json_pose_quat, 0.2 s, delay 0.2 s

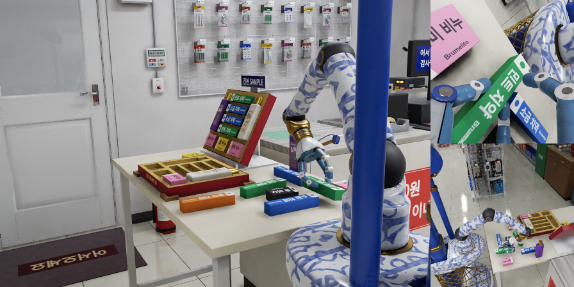R 382 -132 59, -71 9 -70, -24 90 36, 44, tips 0 -26 146, 34 20 147, -20 14 146. Base. Camera -565 686 436, 88 -43 -20, -44 -90 -3
{"arm": {"position": [0.382, -0.132, 0.059], "rotation": [0.366, 0.182, -0.904, -0.123], "gripper": 0.044, "thumb": [0.000, -0.026, 0.146], "index": [0.034, 0.020, 0.147], "middle": [-0.020, 0.014, 0.146]}, "base": [0.000, 0.000, 0.000]}

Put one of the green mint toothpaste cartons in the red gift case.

{"arm": {"position": [0.434, -0.114, 0.111], "rotation": [0.338, 0.018, -0.922, -0.188], "gripper": 0.029, "thumb": [0.000, -0.017, 0.143], "index": [0.035, 0.020, 0.147], "middle": [-0.011, 0.004, 0.141]}}
